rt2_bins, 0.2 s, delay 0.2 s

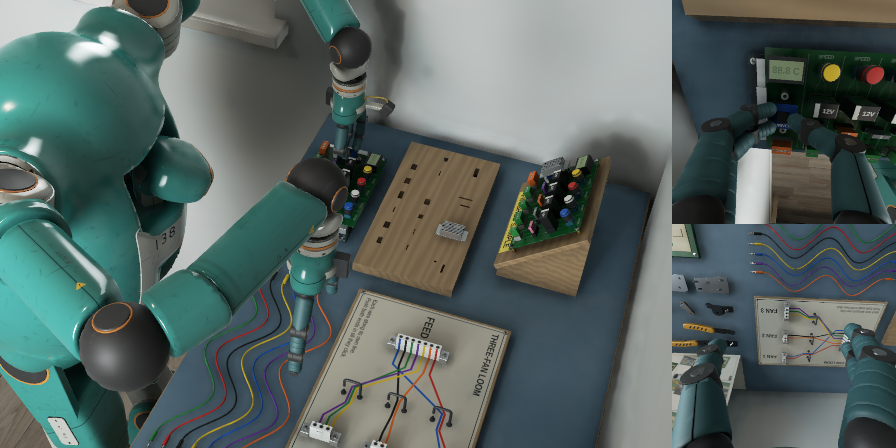R 401 -179 263, 0 0 -100, 0 100 0, 126, tips 0 -75 146, 12 74 147, -12 74 147. L 314 449 49, 2 7 -100, -9 -99 -7, 12, tips 0 12 142, 12 -16 145, -12 -16 145. Base. Camera 620 -1148 1357, -14 72 -68, 97 24 5

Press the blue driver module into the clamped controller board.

0 128 128 128 128 128 128 0 128 128 128 128 128 128 128 128 128 128 128 128 128 128 128 167 128 131 128 128 128 128 128 128 128 128 128 128
